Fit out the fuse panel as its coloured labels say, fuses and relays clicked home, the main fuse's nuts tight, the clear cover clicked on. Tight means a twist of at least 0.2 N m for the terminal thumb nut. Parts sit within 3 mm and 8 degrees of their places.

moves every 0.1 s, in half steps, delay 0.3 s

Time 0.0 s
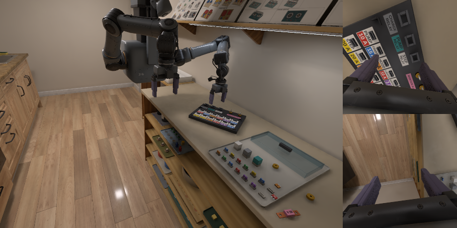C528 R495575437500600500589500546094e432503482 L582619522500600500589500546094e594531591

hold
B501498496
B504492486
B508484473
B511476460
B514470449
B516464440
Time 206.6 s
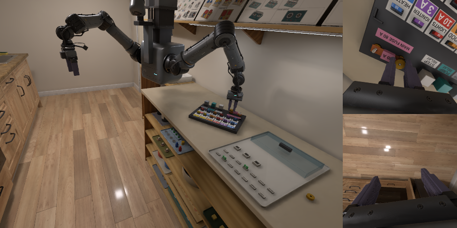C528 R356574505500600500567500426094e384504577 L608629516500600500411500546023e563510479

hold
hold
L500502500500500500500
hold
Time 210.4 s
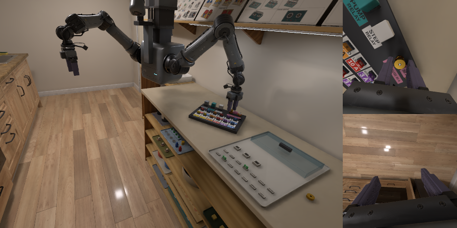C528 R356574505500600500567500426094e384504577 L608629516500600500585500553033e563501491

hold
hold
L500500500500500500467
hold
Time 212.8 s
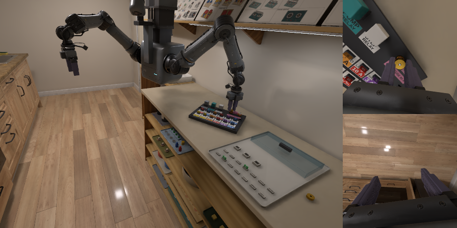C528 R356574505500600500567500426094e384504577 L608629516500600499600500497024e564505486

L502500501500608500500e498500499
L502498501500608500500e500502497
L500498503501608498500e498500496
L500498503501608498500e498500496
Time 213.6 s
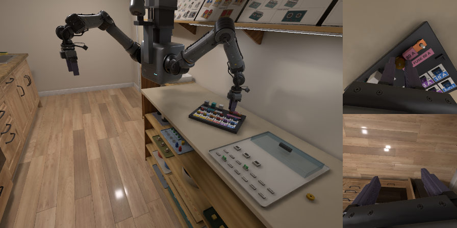C528 R356574505500600500567500426094e384504577 L608629516500600500490500400024e563507483

L500498503500608500500e499502494
L500498503500608500500e499502494
L500498503500608500500e499502494
L500498503501608498500e498502496
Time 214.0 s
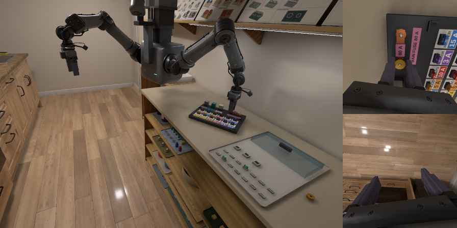C528 R356574505500600500567500426094e384504577 L608629516500600500420500440024e563508482

L500498503501608498500e498502496
L500498503502608501500e498502496
L500498503503608500500e498500499
L500498503501608498500e497498500
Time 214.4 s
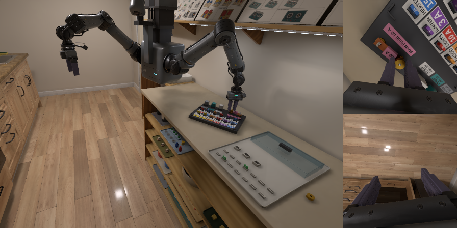C528 R356574505500600500567500426094e384504577 L608629516500600500402500518024e563508481

L500498503500608500500e499498502
L502498501500606500500e499498504
L502498501500600500510e499496504
L502498501500562500509
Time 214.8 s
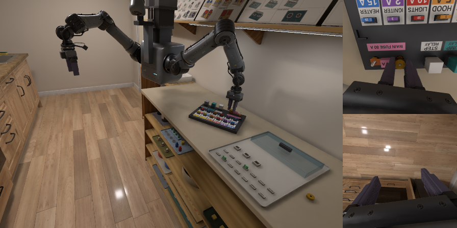C528 R356575505500600500567500426094e384504577 L607629516500600500446500584024e563508481

L502498501501522498500
hold
hold
L500500500
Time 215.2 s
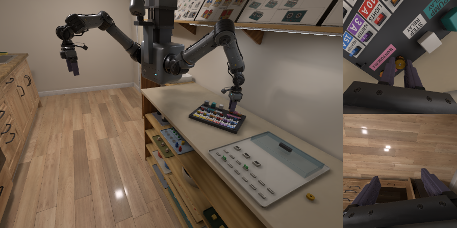C528 R356574505500600500567500426094e384504577 L607629516500600500501500600024e563508481

L500500500499492502500
L500500500499454502500
L500500500500414500500e500480524
L498500499500396500500
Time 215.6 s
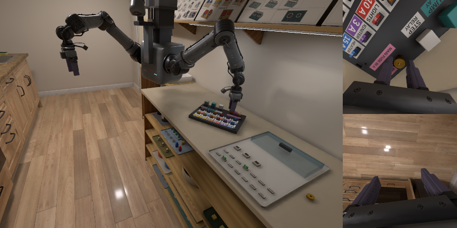C528 R356574505500600500567500426094e384504577 L608629516501600500501500600033e563508482

L498500499500392500500
L500500500500392500500
L500500500500392500500e501496506
L500500500500392500500
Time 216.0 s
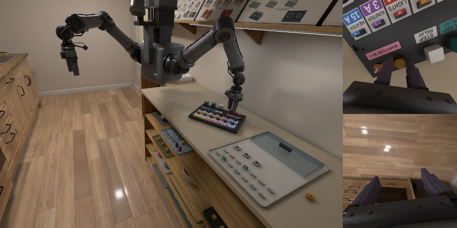C528 R356575505500600500567500426094e384504577 L608629516500600500441500581033e563504487

L500500500500392500500e501502496
L500500500500392500500
L500500500500392500500e500502497
L500500500500392500500e500502497
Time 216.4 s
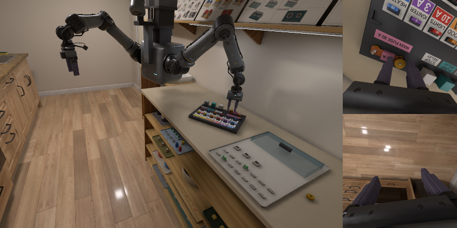C528 R356574505500600500567500426094e384504577 L608629516500600500401500512033e563503488

L500500500500392500500e500498503
L500500500500392500500e500500500
L500500500500392500500
L500500500500392500500e500502497
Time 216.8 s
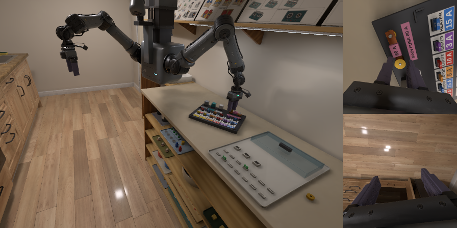C528 R356575505500600500567500426094e384504577 L608629516500600500424500435033e563503489

L500500500500392500500
L500500500500392500500e500500497
L500500500500392500500e500502497
L502498501500392500500e500504493
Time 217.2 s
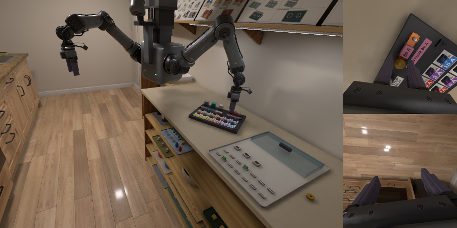C528 R356575506500600500567500426094e384504577 L608629516499600500496500400033e563503489

L500500500500392500500e500502497
L500500500500392500500e499496504
L500500500500392500500e498500499
L500500500500392500500
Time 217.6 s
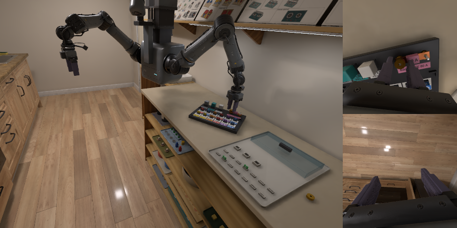C528 R356574505500600500567500426094e384504577 L608629516500600500571500429033e563503489

L500500500500394500500e501502496
L500500500500392500500e501502496
L500500500500392500500
L500500500499392502500
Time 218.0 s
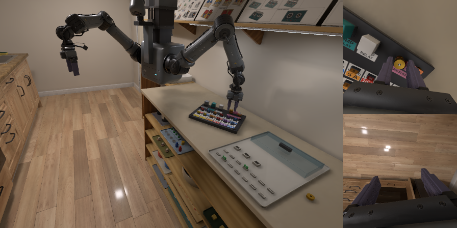C528 R356575505500600500567500426094e384504577 L608629516500600499600500504033e563503489

L500500500500400500500
L500500500500438500500
hold
hold
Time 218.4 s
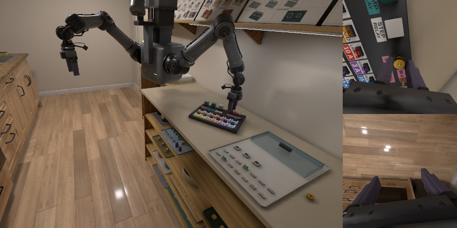C528 R356575505500600500567500426094e384504577 L608629516500600500566500575033e564500494

L500500500500500500467
hold
hold
hold
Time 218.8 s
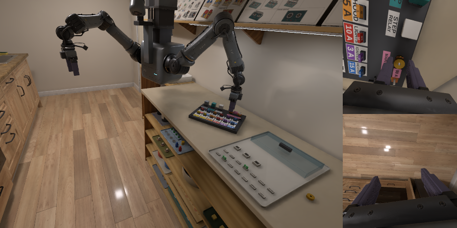C528 R356575505500600500567500426094e384504577 L608629516500600500551500586033e564499495

hold
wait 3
L502500501501546498500e498510479
L502500501501592498500
L502500501500608500500
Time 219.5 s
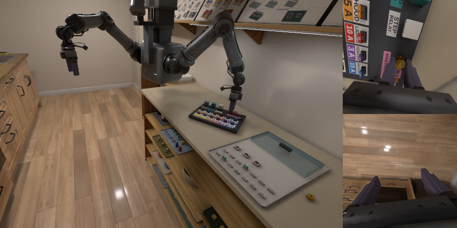C528 R356574505500600500567500426094e384504577 L608629516500600499551500586023e564499495

L502500501501608498500
L502500501501608498500e498522464
L502500501501608498500
L502500501501608498500e498512482
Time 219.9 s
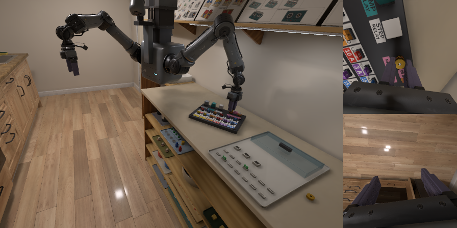C528 R356574505500600500567500426094e384504577 L608629516500600499596500528023e563503489

L502500501500608500500e499504494
L502500501500608500500e500502497
L502498501501608498500e500500497
L502498501501608498500e500500497
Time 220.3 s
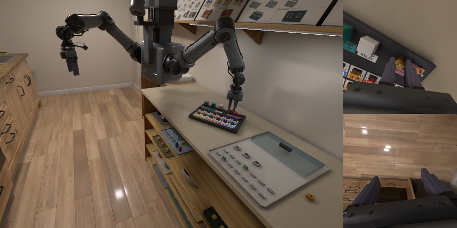C528 R356574505500600500567500426094e384504577 L608629516500600499591500458023e563506485

L502498501501608498500e498502496
L502498501500608500500e498502496
L502498501500608500500e498502496
L500498503500608500500e499504494
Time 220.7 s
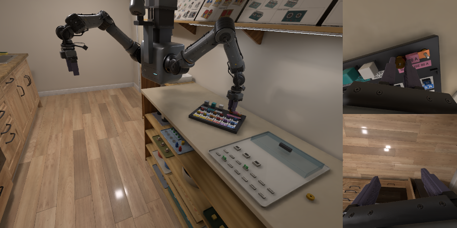C528 R356574505500600500567500426094e383504577 L608629516499600500531500405023e563506484

L500498503500608500500e499504494
L502498501500608500500e499502494
L502498501500608500500e499502494
L502498501500608500500e499504494
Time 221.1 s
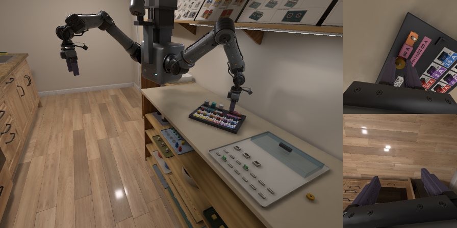C528 R356574505500600500567500426094e384504577 L608629516499600500451500413023e563507483

L500498503500608500500e498504496
L500498503500608500500e500502497
L502498501500608500500e500502497
L502498501500608500500e498502499
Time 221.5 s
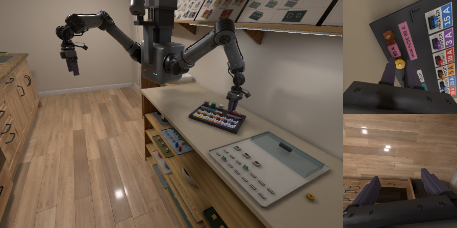C528 R356574505500600500567500426094e384504577 L608629516500600501403500477023e563508481

L502498501500608500500e500500500
L502498501500608500500e500498503
L502498501500608500500e500498503
L502498501500608500500e499496504
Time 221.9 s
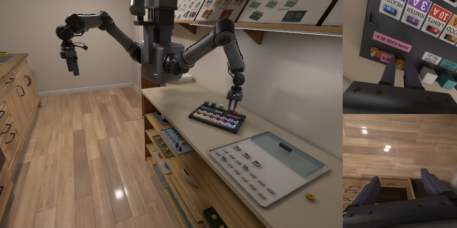C528 R356575505500600500567500426094e384504577 L608629516500600500417500556023e563508481

L502498501500600500510e501496506
L502498501500562500500
hold
hold
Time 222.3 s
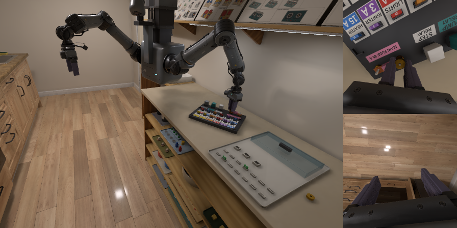C528 R356574505500600500567500426094e384504577 L608629516500600500484500599023e563508482

L500500500500500500500
hold
L498500499500492500500
L500500500500454500500
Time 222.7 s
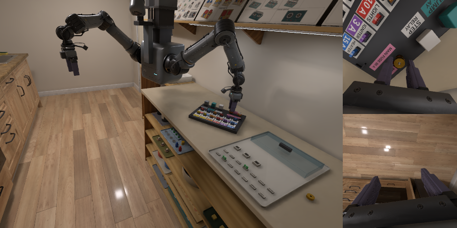C528 R356575505500600500567500426094e384504577 L608629516500600500501500600033e563508481

L500500500500414500500
L500500500500396500500e500476532
L500500500500392500500
L500500500500392500500
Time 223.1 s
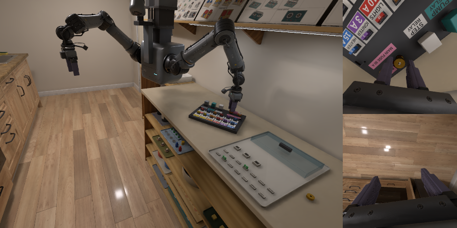C528 R356575505500600500567500426094e384504577 L608629516500600500478500598033e563506483

L500498500500392500500e500498503
L500500500500392500500
L500500500500392500500e501502496
L500500500498392499500
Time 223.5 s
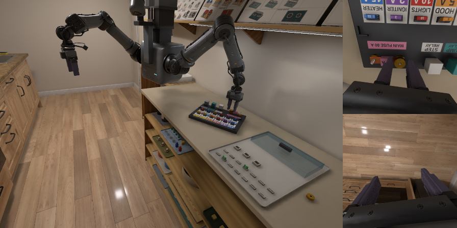C528 R356575505500600500567500426094e384504577 L608629516500600500414500550033e563503488

L500500500500394500500e500500500
L498500499500392500500e499504494
L500500500500392500500e500500500
L500500500500392500500e500500500
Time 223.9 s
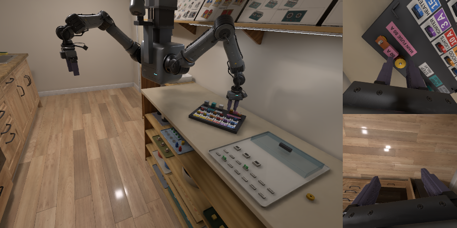C528 R356574505500600500567500426094e384504577 L608629516500600500404500471033e563503489

L500500500500392500500
L500500500500392500500e500500497
L500500500500392500500
L500500500500392500500e500500497
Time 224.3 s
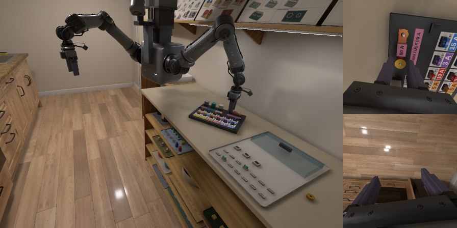C528 R356575505500600500567500426094e384504577 L608629516499600500456500410033e563502490

L500500500500394500500e499502494
L500500500500392500500e499498502
L500500500500392500500e500500500
L500500500500392500500e500502497
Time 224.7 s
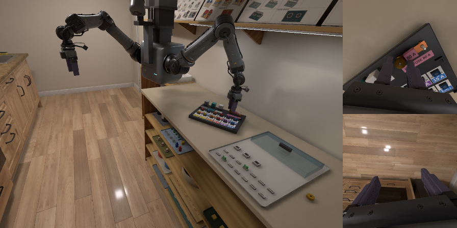C528 R356575505500600500567500426094e384504577 L608629516500600499536500407033e564503489

L500500500500392500500e499504494
L500500500500392500500
L500500500500392500500e500502497
L500500500500392500500e501502496
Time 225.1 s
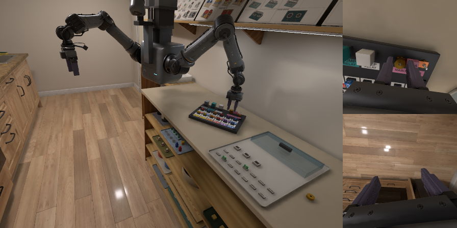C528 R356575505500600500567500426094e384504577 L608629516500600499593500463033e563503489

L500500500500394500500
L500500500499394502500
L500500500499400502500
L500500500500436500500
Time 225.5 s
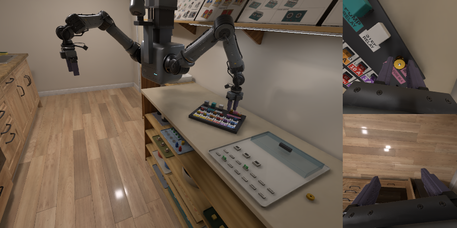C528 R356574505500600500567500426094e384504577 L608629516501600500590499543033e563502490

L500500500
hold
L500500500500500500467
L500500500
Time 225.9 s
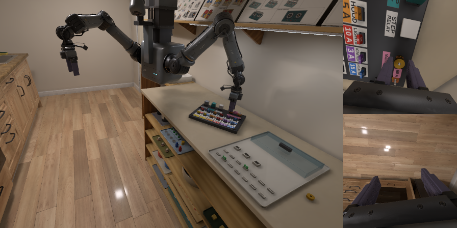C528 R356575505500600500567500426094e383504577 L608629516500600500551500586033e564499495

hold
hold
hold
hold
hold
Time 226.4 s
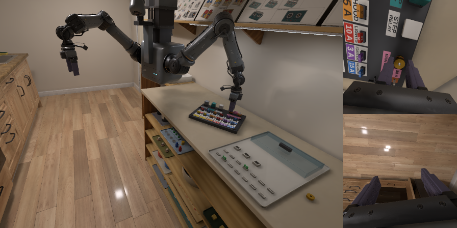C528 R356574505500600500567500426094e383504577 L608629516500600500551500586025e564499495

hold
L502500501501546498500e498510479
L502500501501592498500
L502500501500608500500
L502500501500608500500
L502500501501608498500e497522466
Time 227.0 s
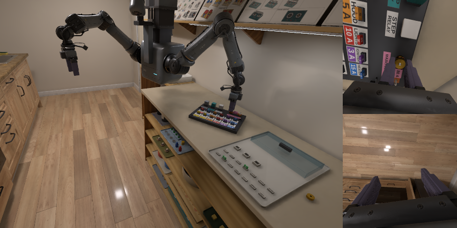C528 R356575505500600500567500426094e384504577 L608629516500600499570500572024e564501492

L502500501501610498500
L502500501501608498500e499514480
L502498501501608498500e500504493
L502498501501608498500e500500497
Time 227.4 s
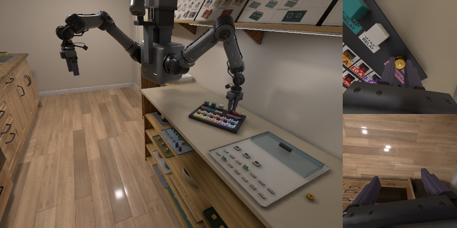C528 R356575505500600500567500426094e384504577 L608629516500600499599500487024e563505485

L502498501501608498500e498500499
L502498501500608500500e498502499
L500498503500608500500e500502497
L500498503501608498500e498502496
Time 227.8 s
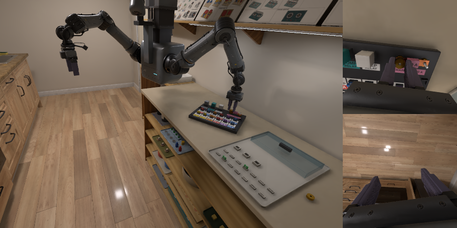C528 R356574505500600500567500426094e383504577 L608629516500600500566500425024e563506484

L500498503501608498500e498502496
L502498501500608500500e499504494
L502498501500608500500e499504494
L502498501500608500500e499504494
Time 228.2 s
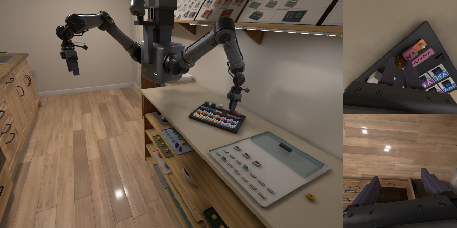C528 R356574505500600500567500426094e384504577 L608629516500600500490500401024e563507483

L502498501500608500500e499504494
L502498501500608500500e499502494
L502498501500608500500e498502496
L502498501500608500500e498502496
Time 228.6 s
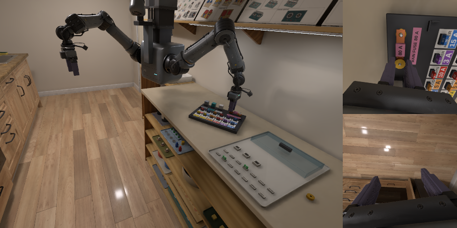C528 R356574505500600500567500426094e384504577 L608629516499600500420500440024e563508482

L502498501500606500500e500502497
L502498501500608500500e500500497
L502498501500608500500e500500500
L502498501500608500500e499498502
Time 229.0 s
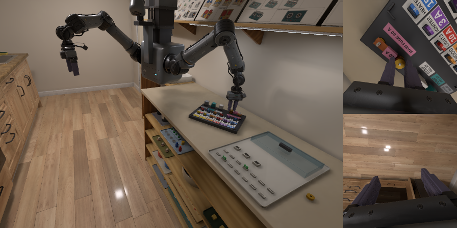C528 R356574505500600500567500426094e384504577 L608629516500600500402500518024e563508481

L502498501500608500500e499496502
L502498501500608500500e499496502
L502498501501600498510e499496504
L502498501501562498509
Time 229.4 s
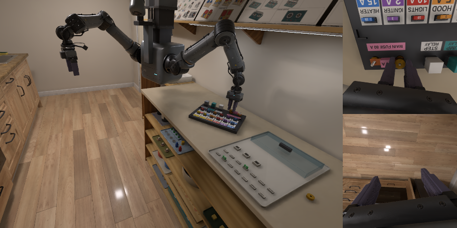C528 R356574505500600500567500426094e384504577 L608629516500600500446500584024e563508481

L502498501500522500500
hold
L498500499500492500500
L498500499500454500500
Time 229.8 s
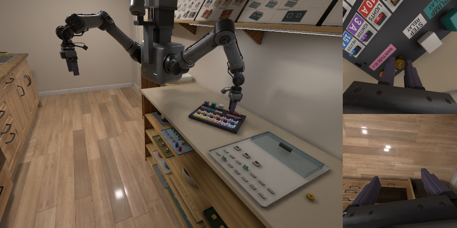C528 R356574505500600500567500426094e383504577 L608629516501600500501500600031e563508482

L500500500500416500500
L500500500500398500500
L500500500500394500500e501478533
L500500500500394500500
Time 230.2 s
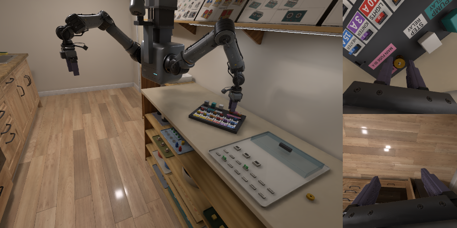C528 R356575505500600500567500426094e383504577 L608629516500600500478500598033e563506484

L500500500500394500500e501496508
L500500500500394500500
L500500500500394500500e500502500
L500500500500396500500e498502496
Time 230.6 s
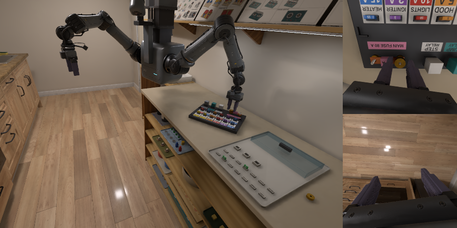C528 R356575506500600500567500426094e383504577 L608629516500600500415500552033e563503488

L500500500500396500500e499498502
L500500500500394500500e501500498
L500500500500394500500
L500500500500394500500e500502497
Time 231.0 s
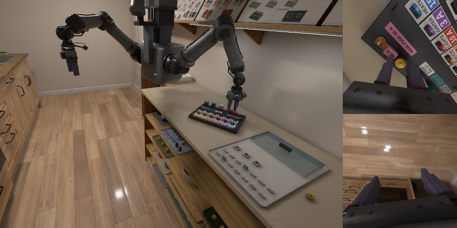C528 R356575505500600500567500426094e384504577 L608629516500600501403500475033e563503489

L498500499500394500500
L500500500501394498500e500500497
L500500500500396500500e501502496
L500500500500396500500e502500501
